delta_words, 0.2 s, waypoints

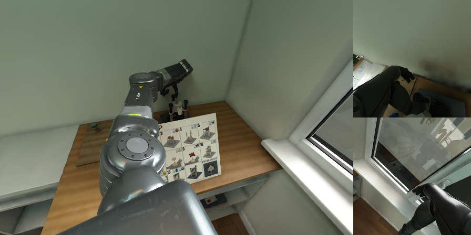R 498 176 -90, 0 100 0, 91 0 42, 96, tips 15 -12 123, 21 106 124, 4 106 125, -13 107 122, -28 104 102. L -47 476 765, 1 100 0, 90 -1 -43, 67, tips 23 -2 124, 24 -84 126, 6 -85 125, -10 -40 66, -21 -39 60. Base. Head 65 41. Camera 1483, 0 66 75, 100 0 0

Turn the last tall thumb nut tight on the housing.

R left 2 up 1 near 2 tipaway 0 L left 21 away 3 tipaway 0 open 1t486500499i500500500m500500500r500500500l500500500 B500500500
